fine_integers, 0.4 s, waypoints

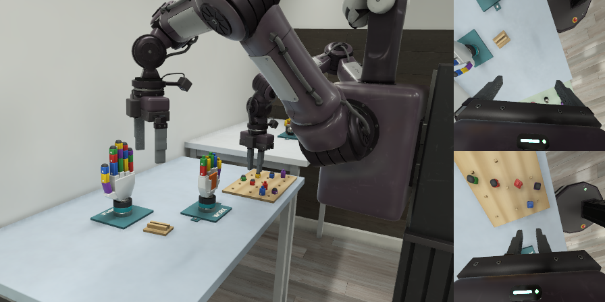R 442 -185 121, 0 0 -100, -99 13 0, 27. L 444 310 270, 0 -1 -100, -91 41 0, 110. Base. Camera -104 860 466, 52 -82 -24, -84 -54 5
44175,-18526,12082,20727,-23596,17,2711,44374,31034,27019,17040,-26363,76,11000,0,0,0

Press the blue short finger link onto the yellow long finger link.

42780,-23239,7014,20271,-24015,-23,2711,44357,30977,27034,17039,-26363,81,11000,2,-3,-3
